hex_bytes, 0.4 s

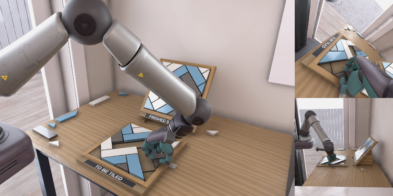R 29 479 589, 0 100 0, -83 0 55, 12, tips 17 27 107, 17 65 108, 7 44 67, -10 41 60, -21 40 54. Base. Camera 501, 0 40 92, 100 0 0

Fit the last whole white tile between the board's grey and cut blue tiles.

800800800800800800AFF7E47938007EE88F7F48007FF8408027F882E7FB801822800800800
